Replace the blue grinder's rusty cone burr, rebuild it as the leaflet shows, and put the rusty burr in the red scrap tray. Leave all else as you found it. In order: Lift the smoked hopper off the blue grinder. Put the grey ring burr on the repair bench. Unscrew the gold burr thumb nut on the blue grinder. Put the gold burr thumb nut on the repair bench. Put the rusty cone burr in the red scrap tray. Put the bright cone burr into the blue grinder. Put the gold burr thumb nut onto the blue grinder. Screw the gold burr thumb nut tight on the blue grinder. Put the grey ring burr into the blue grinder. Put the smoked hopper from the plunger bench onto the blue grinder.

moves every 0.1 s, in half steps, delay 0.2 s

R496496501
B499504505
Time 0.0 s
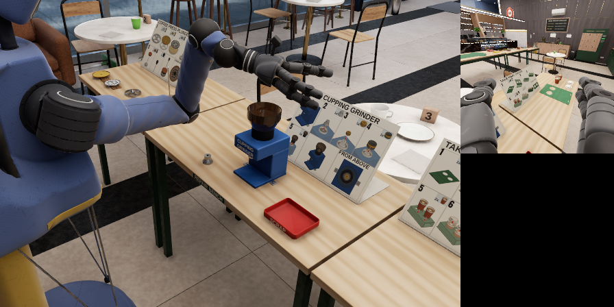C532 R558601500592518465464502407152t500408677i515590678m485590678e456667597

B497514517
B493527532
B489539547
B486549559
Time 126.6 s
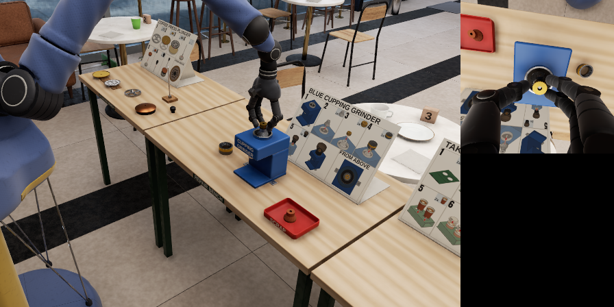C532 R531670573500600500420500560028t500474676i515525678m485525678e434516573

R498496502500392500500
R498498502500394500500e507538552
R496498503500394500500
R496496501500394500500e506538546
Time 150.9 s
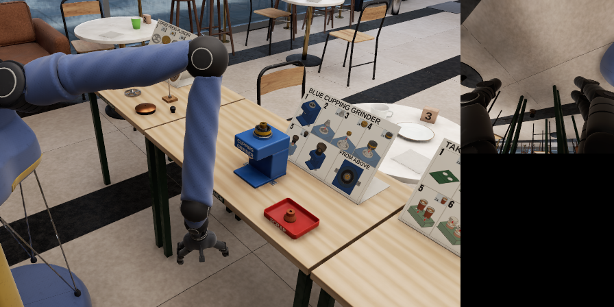C532 R473776526502593537401507490140t500418677i515581678m485581678e473590530

B505565552
B505568554
B506571557
B506573557
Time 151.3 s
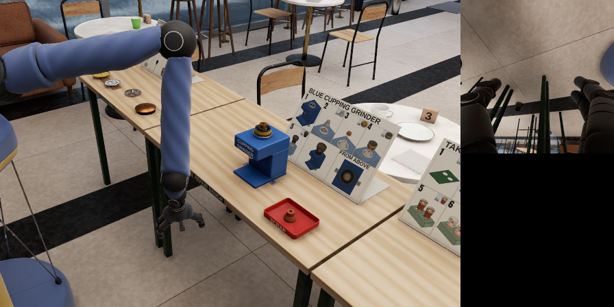C532 R446776562497593536403507475140t500418677i515581678m485581678e445590567

B506573557
B505573558
B505570556
B505568554
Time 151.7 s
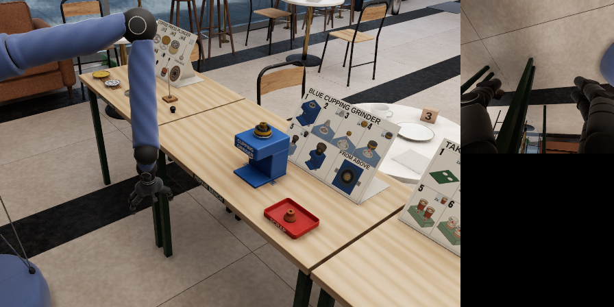C532 R408776599491593535409507459140t500418677i515581678m485581678e406590604

B505565551
B505562549
B505557545
B505551541
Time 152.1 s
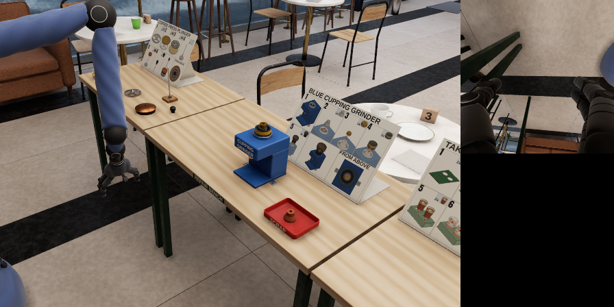C532 R369776626485593533417507445140t500418677i515581678m485581678e367590630

B504545536
B504538531
B503532525
B503524518
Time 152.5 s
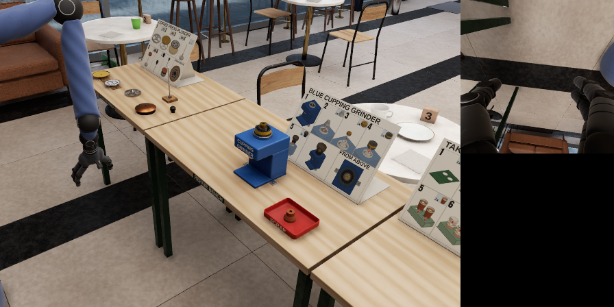C532 R337776643482593531424507436140t500418677i515581678m485581678e336590646

B502516512
B501507506
hold
hold
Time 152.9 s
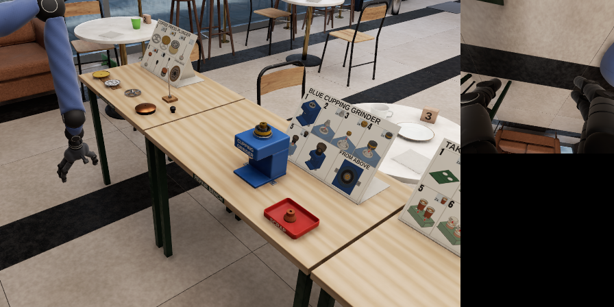C532 R322776649480593531427507432140t500418677i515581678m485581678e325590650

hold
hold
hold
hold
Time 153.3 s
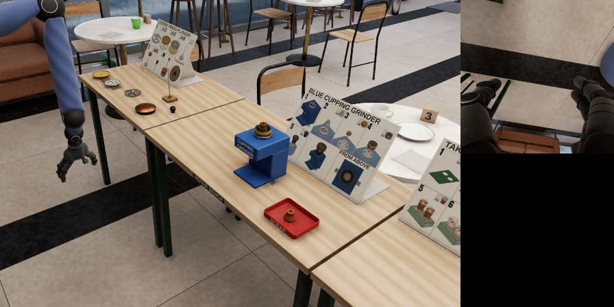C532 R322777649480593531427507432140t500418677i515581678m485581678e325590650

hold
hold
R500500498
R498506498e504518497
R498516498e504526497
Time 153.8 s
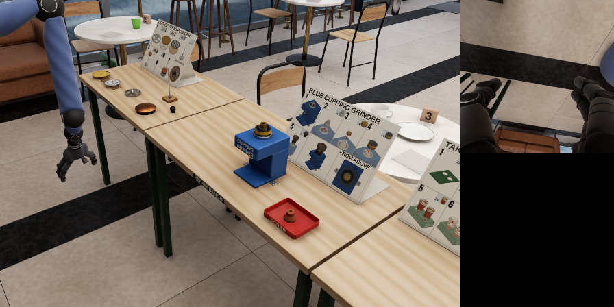C532 R322776649480593531427507432140t500418677i515581678m485581678e325590650

R500522498e504532497
R500526498e503536496
R500532498e502544498
R500538498e502550498
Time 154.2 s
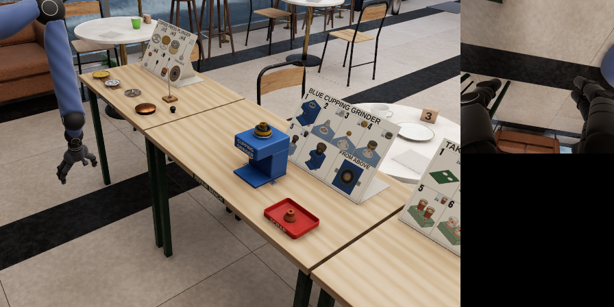C532 R322781649480593531427507432140t500418677i515581678m485581678e325595650

R500544498e506554497
R498548498e509556493
R500544498e507552493
R500544498e505554495
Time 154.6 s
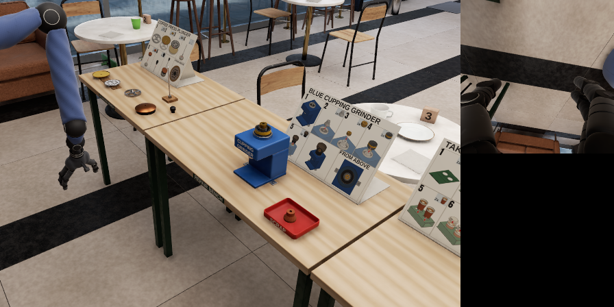C532 R322790649480593531427507432140t500418677i515581678m485581678e325605650

R500542498e504552497
R498540498e504550497
R498538498e503548496
R500540498e503550496
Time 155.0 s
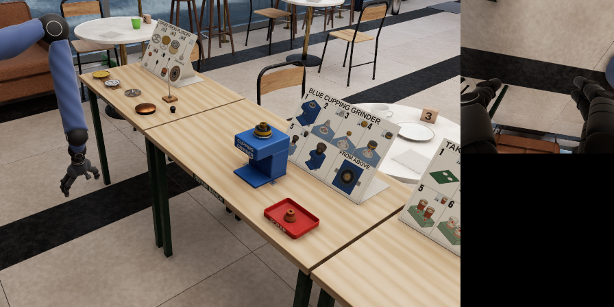C532 R322800649480593531427507432140t500418677i515581678m485581678e325615650

R500542498e504552497
R500538498e504548497
R500536500e504546497
R498536500e504546497
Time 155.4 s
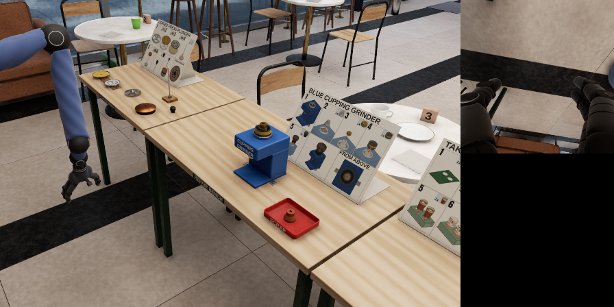C532 R322810648480593531427507432140t500418677i515581678m485581678e326624650

R498536498e503546496
R500540498e505548495
R500536498e504546497
R500534498e504544497
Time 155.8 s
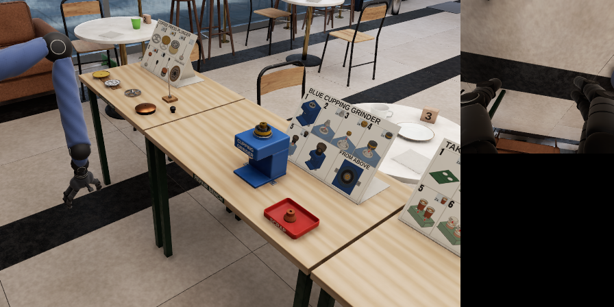C532 R322818649480593531427507432140t500418677i515581678m485581678e326633650

R500530500e503542496
R500534500e503544496
R500540498e504550497
R500538498e502548498
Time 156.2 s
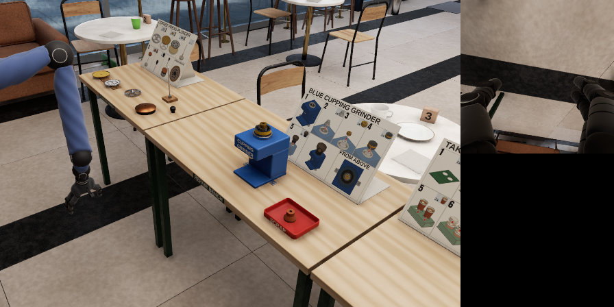C532 R322826649480593531427507432140t500418677i515581678m485581678e326641650

R500538498e504548497
R498538500e503548496
R500542498e505550495
R500538500e504548497
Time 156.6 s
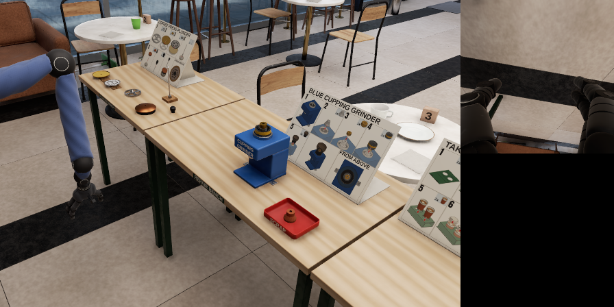C532 R322835648480593531427507432140t500418677i515581678m485581678e326650650

R500532498e502544498
R500538498e504548497
R498540498e503550496
R500540500e504550497
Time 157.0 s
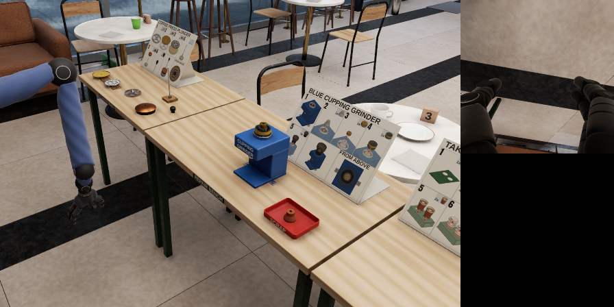C532 R322843648480593531427507432140t500418677i515581678m485581678e326658650

R500534500e502546498
R500538498e504548497
R498538500e505548495
R500534500e503544496
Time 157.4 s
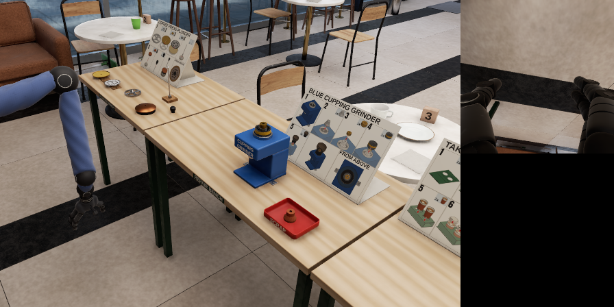C532 R322852648480593531427507432140t500418677i515581678m485581678e325667650

R500538500e504548497
R500538498e504548497
R500536498e503546496
R500538500e504548497
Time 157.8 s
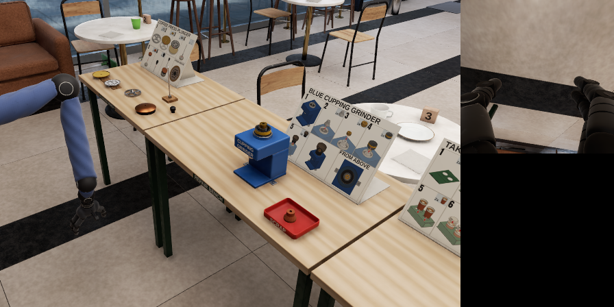C532 R322861649480593531427507432140t500418677i515581678m485581678e326676650

R500536498e504546497
R500534498e503544496
R498532500e502544498
R500528500e498540502
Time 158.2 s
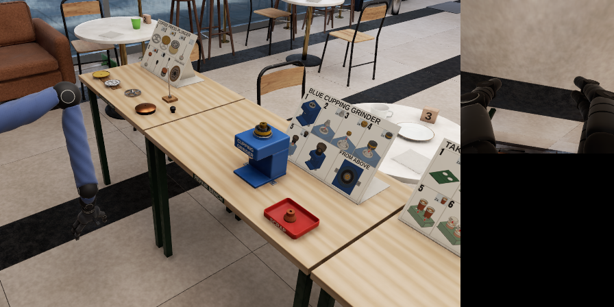C532 R322870648480593531427507432140t500418677i515581678m485581678e326684650

R500520500e500532500
R500512500e502524498
R500506500
hold
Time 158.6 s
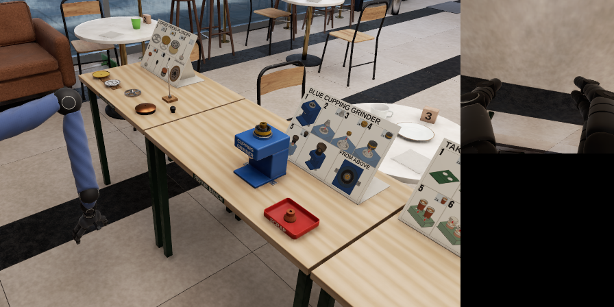C532 R322875648480593531427507432140t500418677i515581678m485581678e325689650

hold
hold
hold
Re499510506
Re494514515
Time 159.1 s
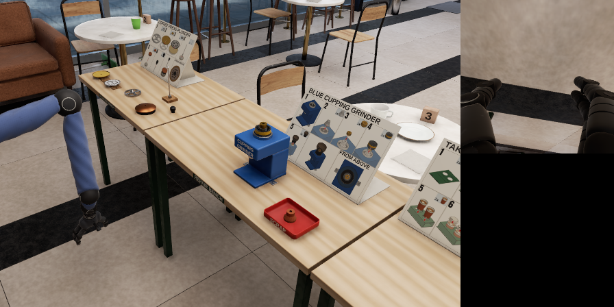C532 R322876648480593531427507432140t500418677i515581678m485581678e325690650

Re492516517
R498498500e492516517
Re489518524
Re489520524
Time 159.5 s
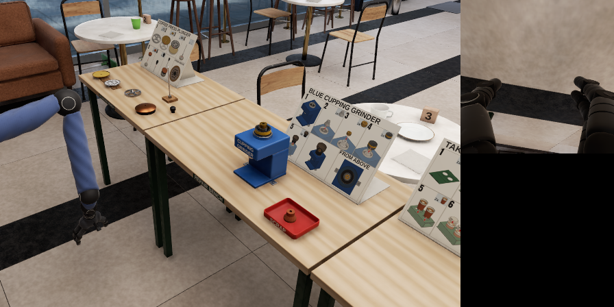C532 R322876648480593531427507432140t500418677i515581678m485581678e322692654

Re490520519
Re490520519
Re490520517
Re490518517
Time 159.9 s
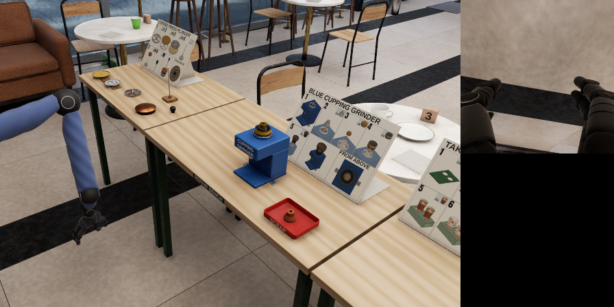C532 R322876648480593531427507432140t500418677i515581678m485581678e319695660

R498498500e490522517
Re489522520
Re489524520
Re487524522
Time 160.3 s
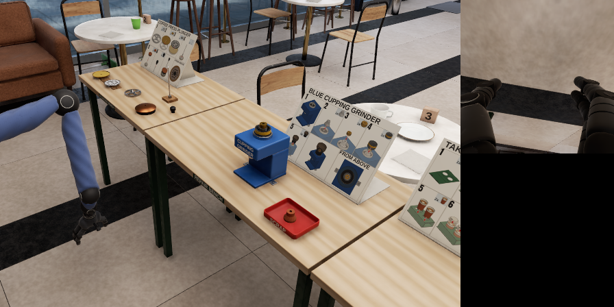C532 R322876648480593531427507432140t500418677i515581678m485581678e315697665

Re487524522
Re487524520
R498498500e487526520
Re485526520
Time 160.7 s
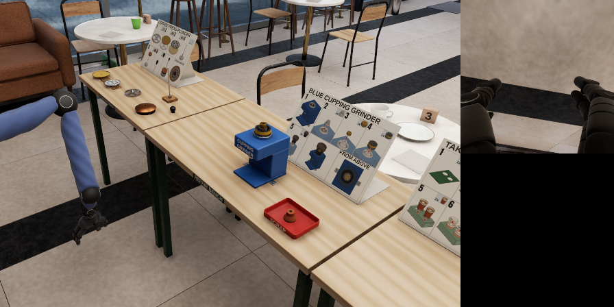C532 R322876648480593531427507432140t500418677i515581678m485581678e311701670

Re485526520
Re486530518
Re485528520
Re483532520
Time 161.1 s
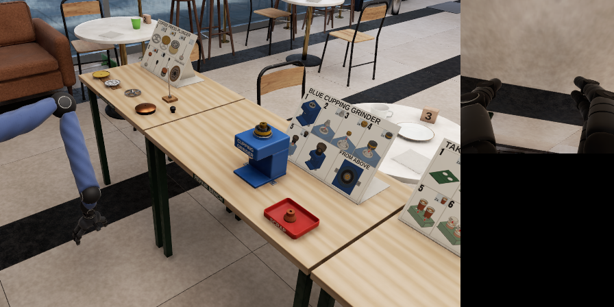C532 R322876649480593531427507432140t500418677i515581678m485581678e307706676

Re481534521
Re481532521
R498498500e482534519
Re484534516
